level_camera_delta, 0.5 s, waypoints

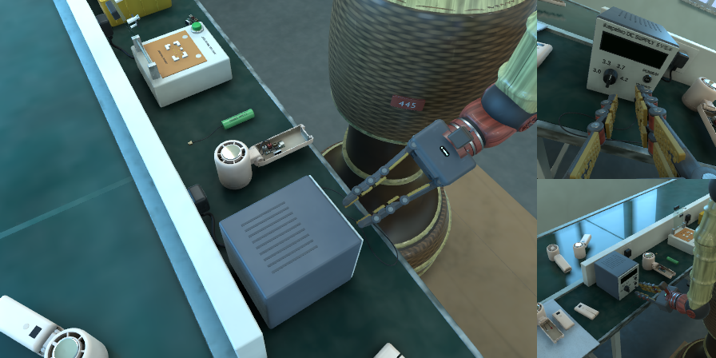R 122 599 351, -83 35 -43, -54 -35 76, 27. Camera 656, -4 82 57, 100 4 0

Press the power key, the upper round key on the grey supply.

R469498512512517480473
